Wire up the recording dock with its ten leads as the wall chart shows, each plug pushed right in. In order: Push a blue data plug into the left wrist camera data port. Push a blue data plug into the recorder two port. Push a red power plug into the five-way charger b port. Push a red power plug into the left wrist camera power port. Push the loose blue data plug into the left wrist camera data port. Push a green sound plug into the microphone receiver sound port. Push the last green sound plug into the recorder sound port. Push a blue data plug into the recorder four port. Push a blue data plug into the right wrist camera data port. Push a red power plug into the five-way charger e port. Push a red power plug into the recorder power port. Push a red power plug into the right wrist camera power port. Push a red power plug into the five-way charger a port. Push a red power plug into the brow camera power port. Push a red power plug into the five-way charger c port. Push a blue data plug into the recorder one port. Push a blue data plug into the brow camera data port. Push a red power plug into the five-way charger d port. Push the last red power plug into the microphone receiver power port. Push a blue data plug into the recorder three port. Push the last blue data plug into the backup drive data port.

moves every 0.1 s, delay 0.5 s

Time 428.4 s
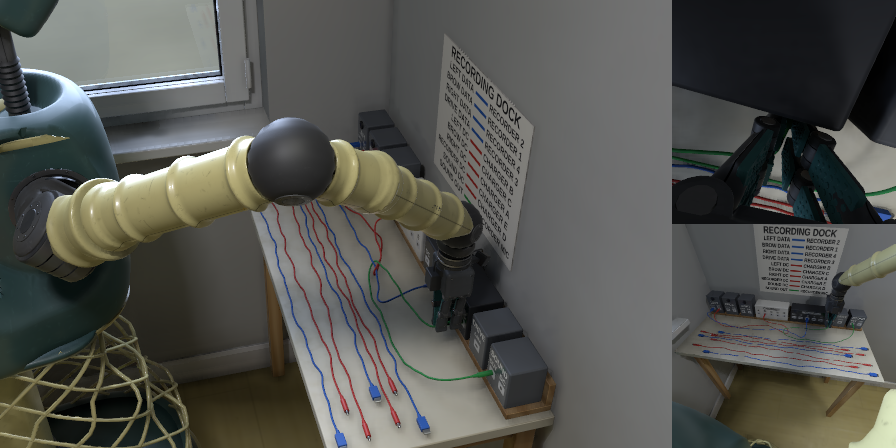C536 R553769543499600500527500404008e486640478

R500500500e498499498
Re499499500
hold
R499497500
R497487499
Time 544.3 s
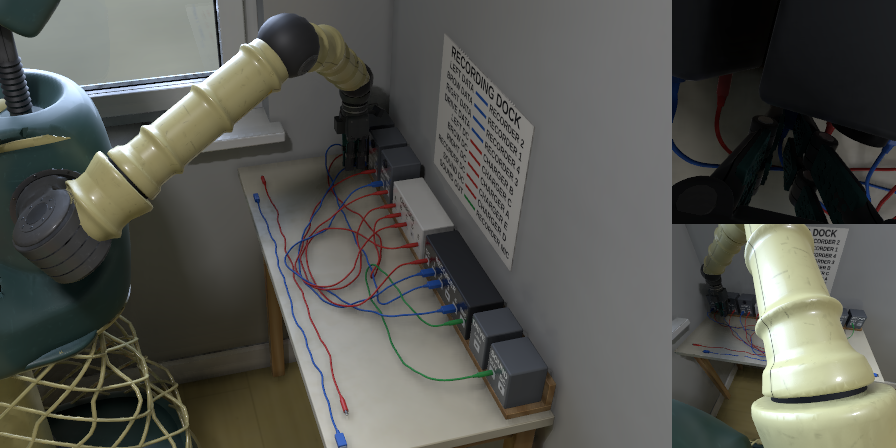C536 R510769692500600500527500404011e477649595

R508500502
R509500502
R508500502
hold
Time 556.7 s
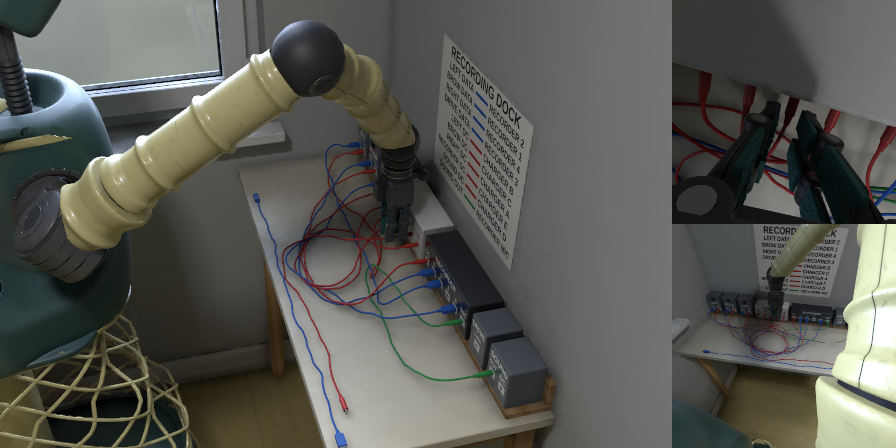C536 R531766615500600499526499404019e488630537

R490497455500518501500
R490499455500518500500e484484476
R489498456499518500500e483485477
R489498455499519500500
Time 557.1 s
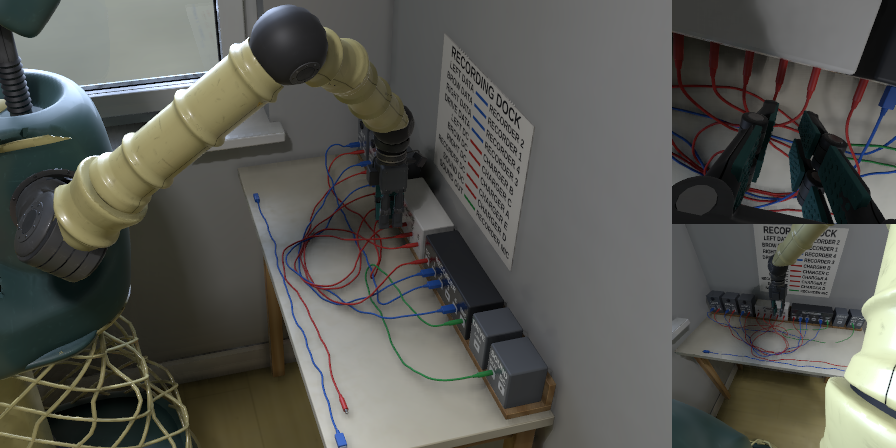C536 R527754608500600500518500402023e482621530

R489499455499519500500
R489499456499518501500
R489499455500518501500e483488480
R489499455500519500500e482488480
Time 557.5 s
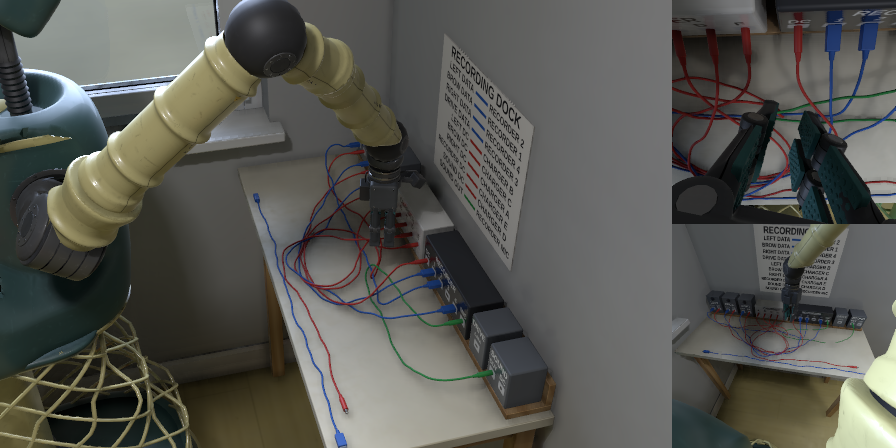C536 R523753589500600501491501400023e475613519

R488499455499518500500e481488484
R488500455499518500500e480489485
R488500455499518500500e481490486
R488500454499519500500e481490487
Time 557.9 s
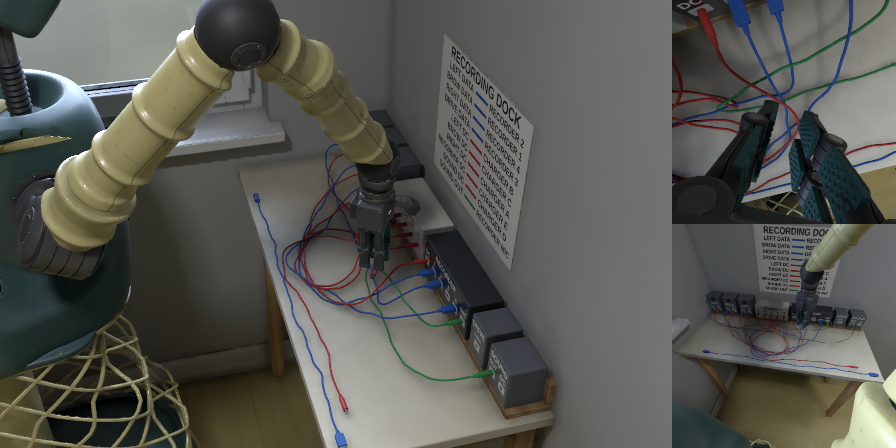C536 R518752569500600500464500407023e466606510

R487500455499519501500e481490488
R487500456499518501500e481491488
R487500455499518500500e482492488
R486500455499518500500e482492489
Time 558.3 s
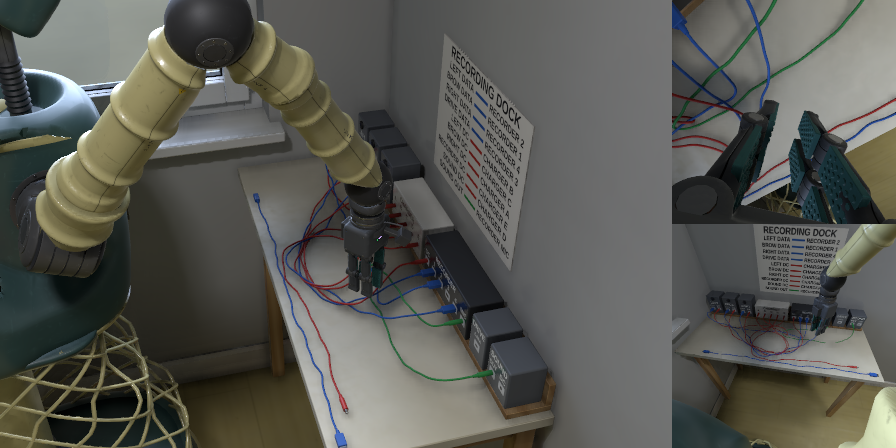C536 R513752550500600501439501420023e458601502

R487501455499518500500e484494490
R487505457499517500500e488497492
R489511461499516500500e496500495
R492521471499512500500e510505501
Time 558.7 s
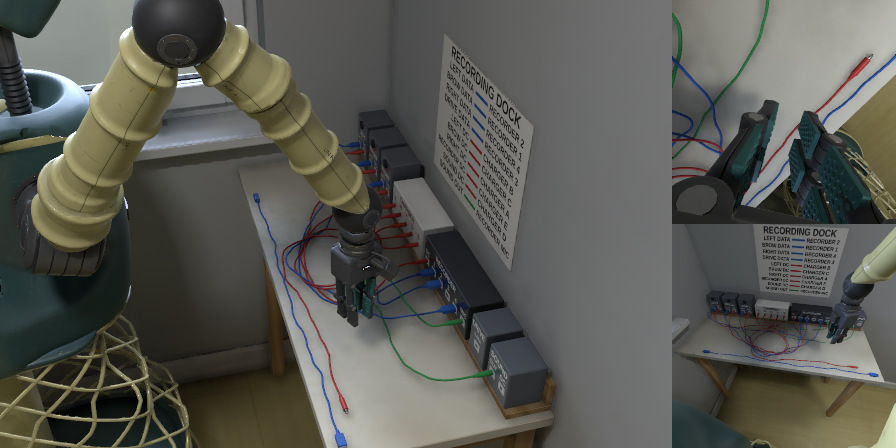C536 R507753530500600501420500441023e450597494

R495529484499506500500e523511507
R498533494e531514512
R500531499e531515513
R500524500499500500500e524513511
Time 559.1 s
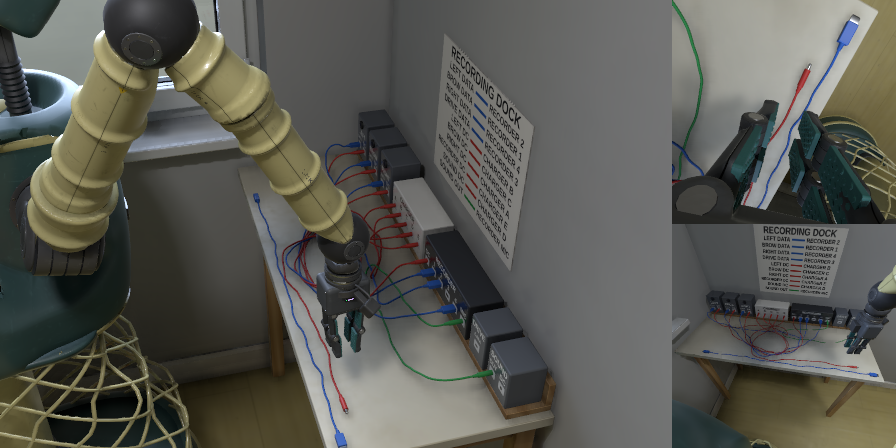C536 R501754511500600501407501464023e443595488

R499516501
R499509501
R500505501
hold
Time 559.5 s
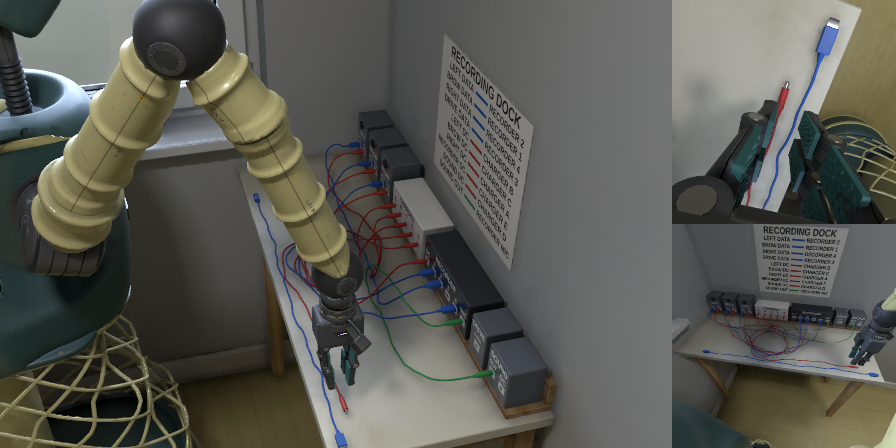C536 R500767505500600500404500472023e450599489

hold
hold
hold
R499500500
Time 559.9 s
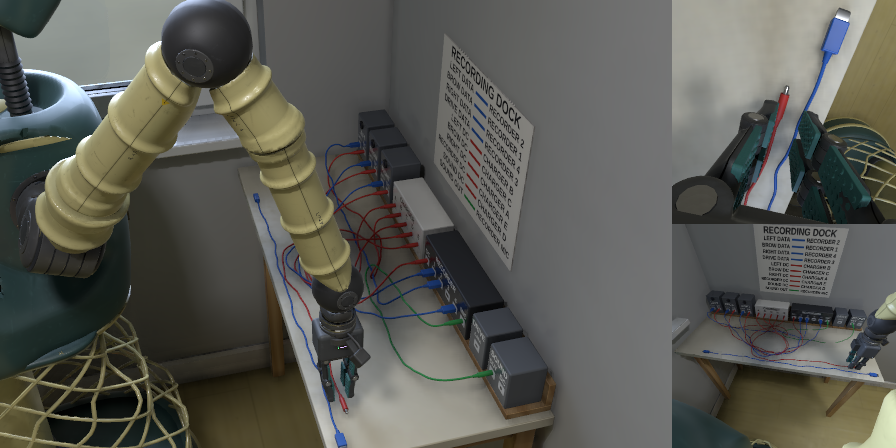C536 R500773505500600500404500472023e458604493

R500501500500500500494
R502506503
R504512505
R504515504
R502513502
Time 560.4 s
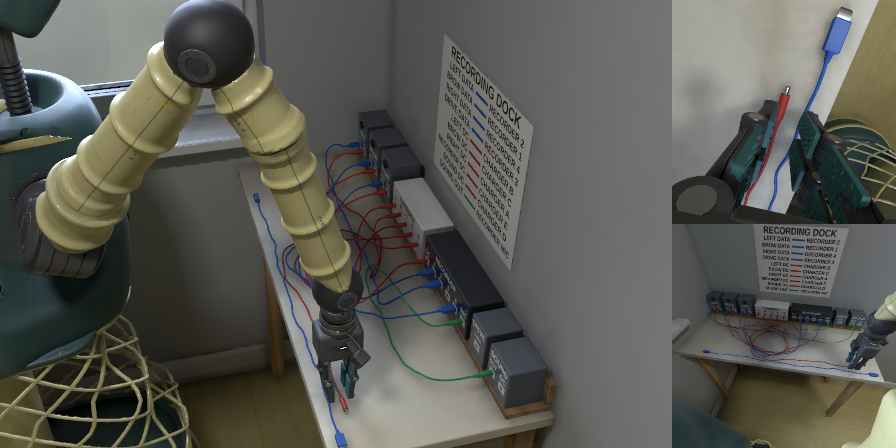C536 R500774505500600500404500472023e459604493

R500509500
R500505500
hold
hold
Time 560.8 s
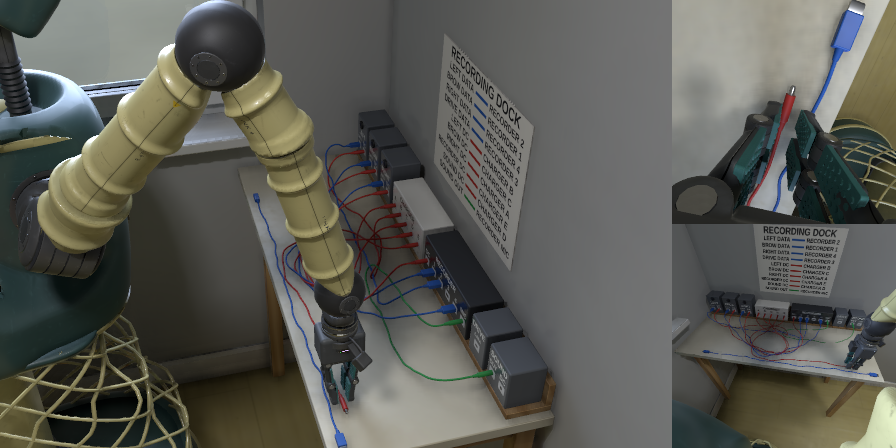C536 R501777506500600500404500472017e462606495

R500502500500500500491
R500502500500500500491
R500502500500500500491
R500502500500500500491
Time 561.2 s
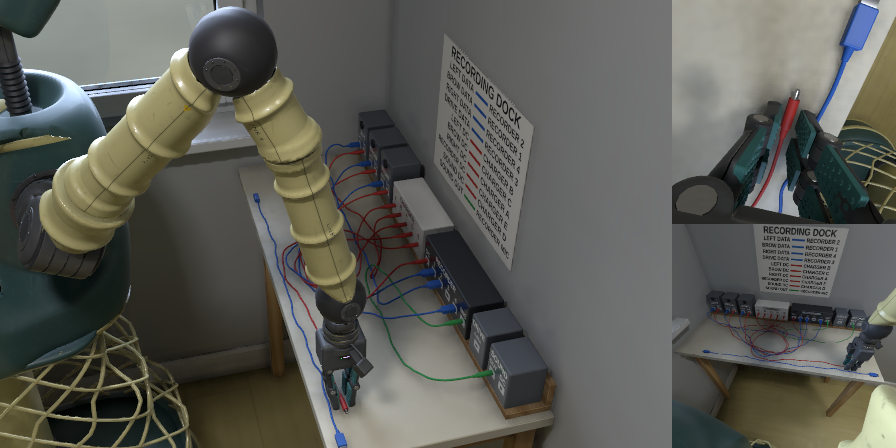C536 R501780506500600500404500472017e466609496

hold
hold
hold
hold
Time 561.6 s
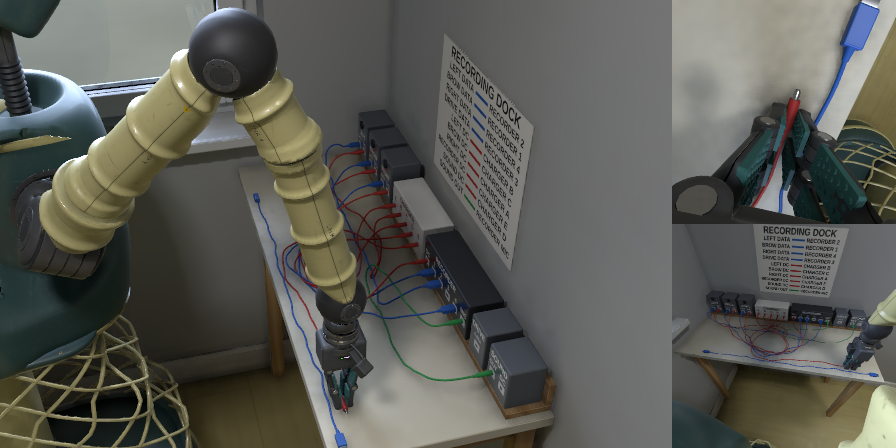C536 R501781506500600500404500472009e466609496

R500491501
R500479501500498500500
R500465500500493500500e468480482
R500458500500488500500e461479474
R506463499500484500500e466486472
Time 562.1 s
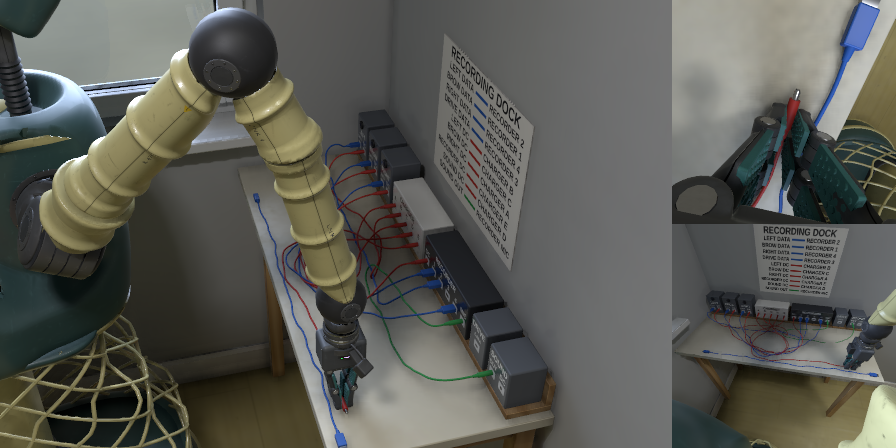C536 R501781506500600500404500472008e466609496

R513474498499482500500e478496473
R520485498499482501500e491505474
R523492498500482501500e501511476
R524497497500482500500e506514477
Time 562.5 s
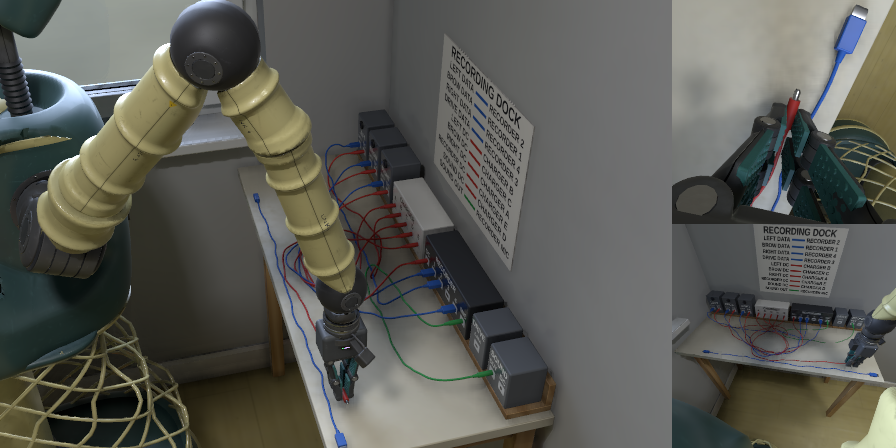C536 R501772506500600500405500468008e458604492

R525500498500481499500
R525501497500481500500
R525500497500482500500
R526499497500482499500
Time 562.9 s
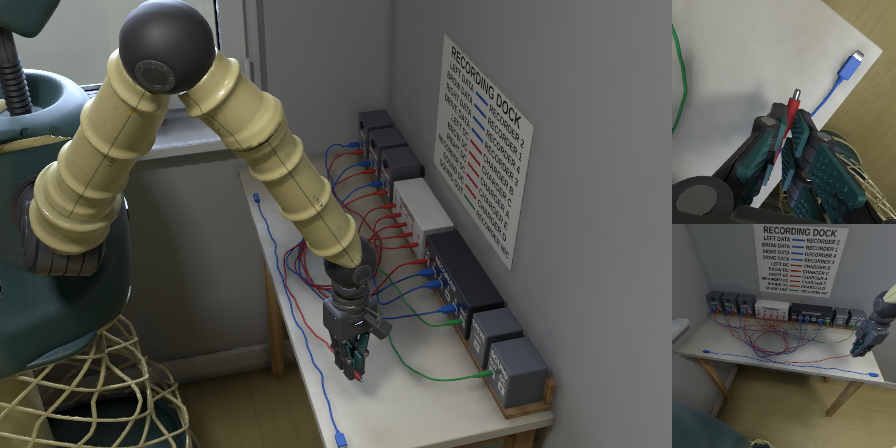C536 R506760505500600500417500445008e448601481

R525499498500482499500e509519481
R525500498500482500500
R525500497500482500500
R525500497500482499500
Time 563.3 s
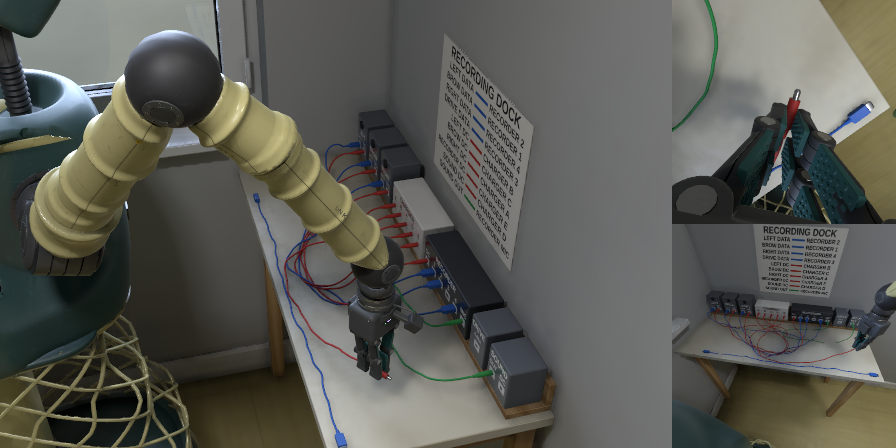C536 R517760504499600500435500424008e451608471

R525500497500482499500
R525500498500482500500e511521486
R525500497500482500500e511521487
R525500497500482499500e511520490
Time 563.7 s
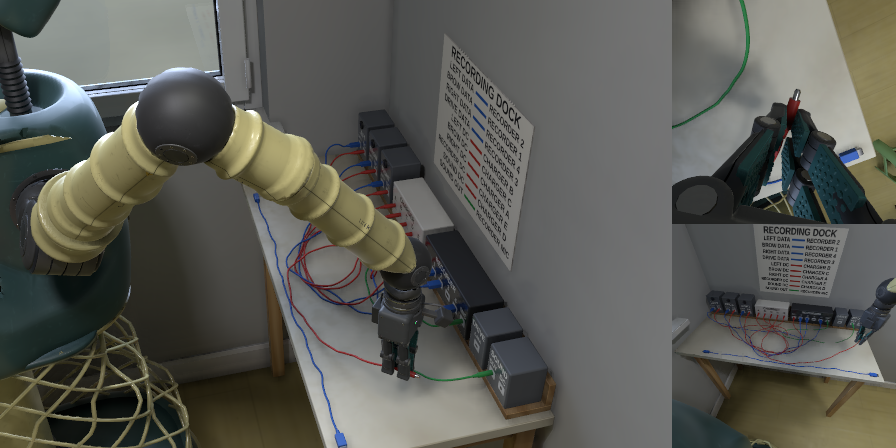C536 R528759503500600500458500409008e455616463

R525500497500482499500e511519492
R525504496500482499500e513520494
R524509495500483499500e514521495
R520517494500487500500e515522497
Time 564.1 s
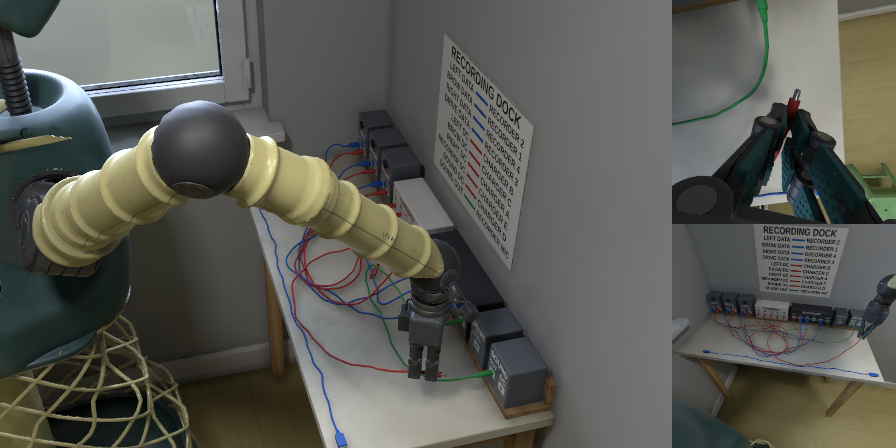C536 R539759502500600500485500401008e460625457

R516522494500492500500e515520499
R513518496500496499500e512515501
R511509499500498499500e509509502
R508502501e506505503
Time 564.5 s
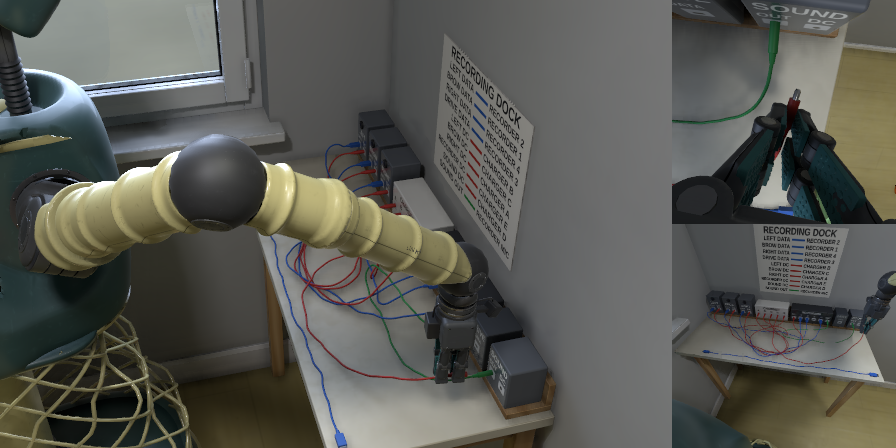C536 R550760500500600500512500401008e465633453

R504501502e503502503
R502500501e501501501
hold
hold
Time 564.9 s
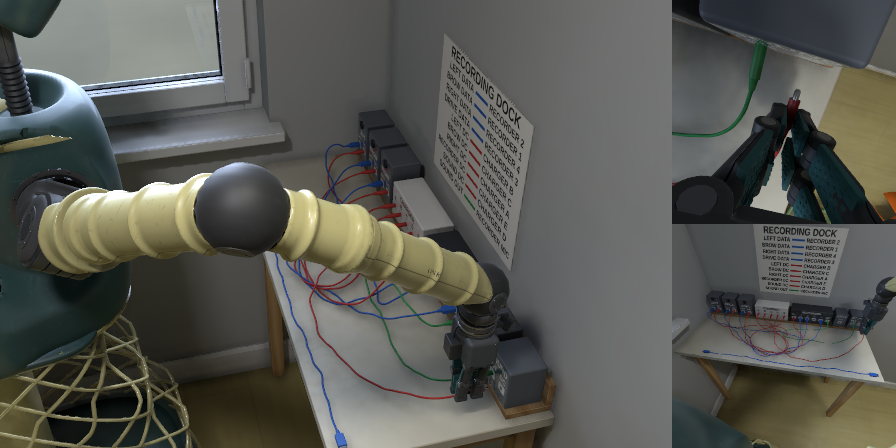C536 R558768497499600500526500403008e471642453

R500499501
hold
hold
R499499501
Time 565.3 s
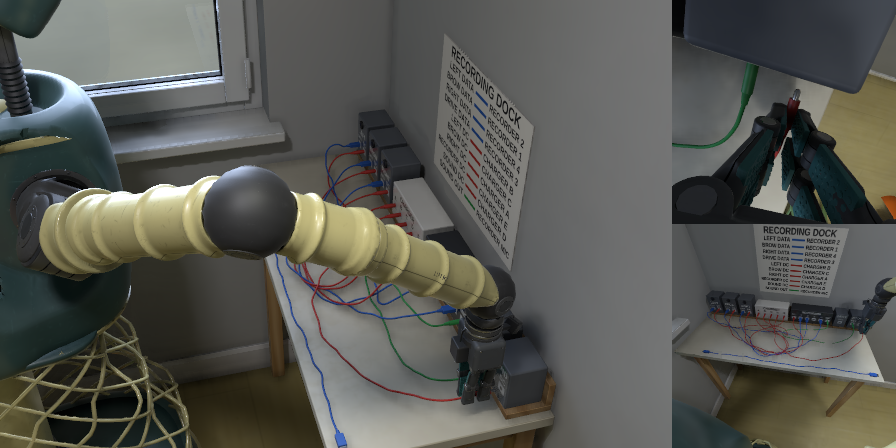C536 R561769498500600500526500404008e473643454

hold
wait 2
R501499501
R503499502
R504499503
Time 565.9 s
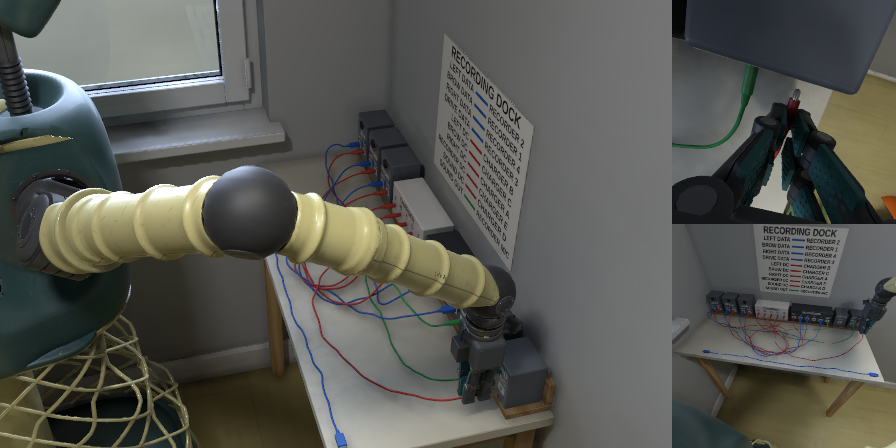C536 R561769498500600500526500404008e473643454

R505500503
R505500502
R505499502
R505499502
R506499502500499499500
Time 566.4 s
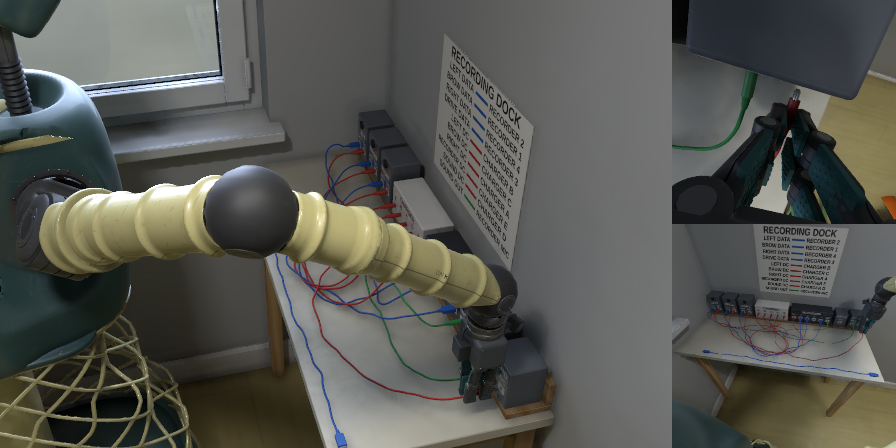C536 R562769498500600500526500404008e474643454

R507499502
R508499503500500499500
R508499503
R510500503
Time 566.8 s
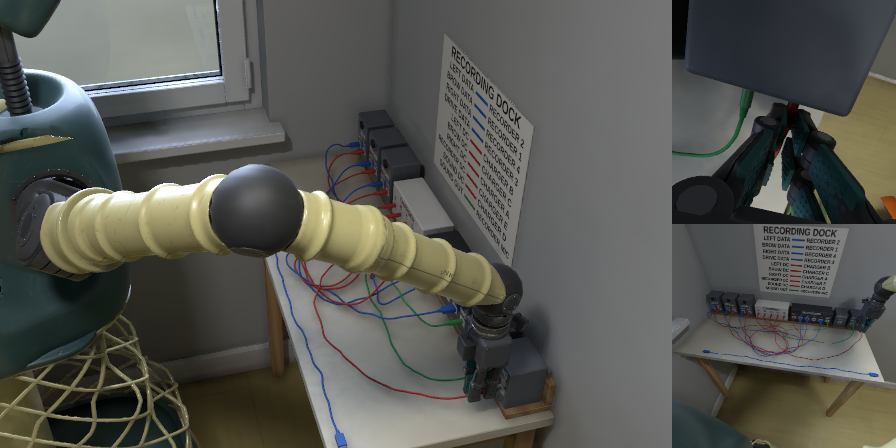C536 R564769499499600500526500403008e475644456

R507499503
R507499503
hold
hold
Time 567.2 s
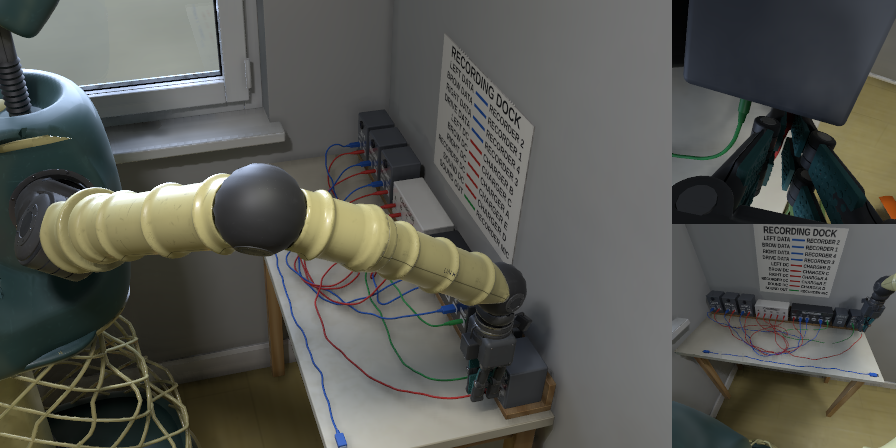C536 R565769499499600500527500404008e476644457

R503499501
R500499500500500498511e496500494
R499499501e497501495
Re498500498
R499499500
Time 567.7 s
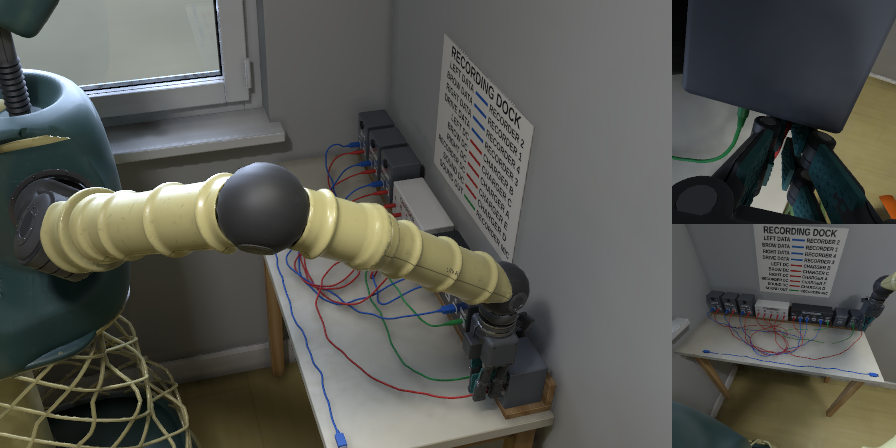C536 R566769499498600499527500404008e477645458

R498497499
R495489498
R490479498500501500510
R482476498500506500500
